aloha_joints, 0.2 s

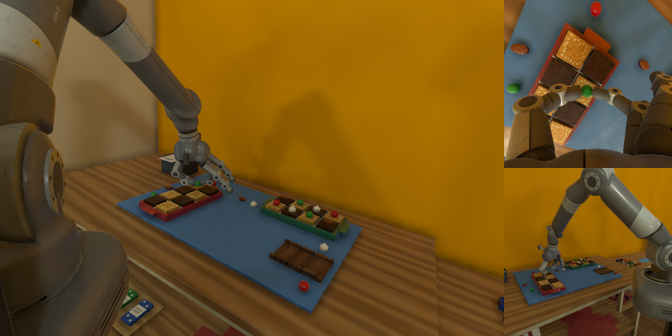R joints -19 43 -39 102 28 37 52, 671 -149 75, 24 -16 -96, -19 -98 11, 16, tips 0 -22 158, 30 110 167, 0 17 160, -30 112 167. Torso joints 710. Base. Camera -200 -232 437, 94 -10 -32, -8 -99 9
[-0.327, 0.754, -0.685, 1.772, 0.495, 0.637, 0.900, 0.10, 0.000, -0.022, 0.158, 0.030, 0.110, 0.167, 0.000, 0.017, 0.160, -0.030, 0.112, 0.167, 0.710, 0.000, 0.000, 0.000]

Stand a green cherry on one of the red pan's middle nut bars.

[-0.330, 0.753, -0.674, 1.805, 0.510, 0.609, 0.900, 0.01, 0.000, -0.021, 0.157, 0.030, 0.111, 0.167, 0.000, 0.015, 0.159, -0.030, 0.112, 0.167, 0.710, 0.000, 0.000, 0.000]
